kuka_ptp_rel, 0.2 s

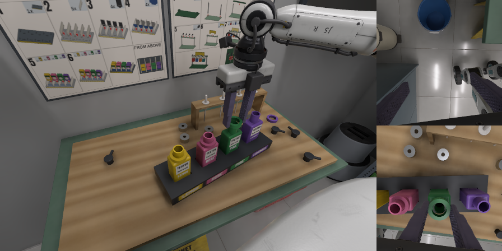R joints 126 71 -117 110 -77 93 47, 401 -367 179, 0 0 -100, -18 -98 0, 43. L joints 126 102 -122 143 -92 97 -137, 250 360 98, 0 0 -100, 0 -100 0, 128. Torso joints 391. Base. Head -32 42. Camera 141 -44 507, 63 -40 -67, -53 -85 0

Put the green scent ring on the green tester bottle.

R: PTP_REL {A1 -0.67, A2 0.04, A3 -0.17, A4 0.16, A5 -0.47, A6 -0.71, A7 0.07}
R: GRIP(29.8)
